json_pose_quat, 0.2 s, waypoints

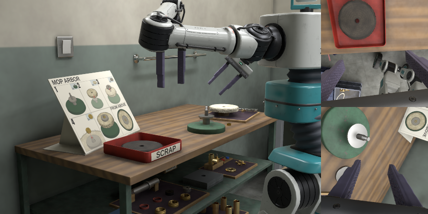R 566 1 1008, 39 58 -72, 40 60 70, 58. L 320 371 1075, 0 0 -100, 50 -87 0, 128. Base. Camera -886 1053 1227, 87 -46 -17, -47 -88 -1
{"right": {"position": [0.566, 0.001, 1.008], "rotation": [0.111, 0.270, 0.887, 0.358], "gripper": 0.058}, "left": {"position": [0.320, 0.371, 1.075], "rotation": [0.001, -0.966, -0.260, -0.001], "gripper": 0.128}, "base": [0.000, 0.000, 0.000]}

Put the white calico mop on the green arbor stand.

{"right": {"position": [0.589, -0.058, 1.008], "rotation": [0.119, 0.281, 0.878, 0.368]}}
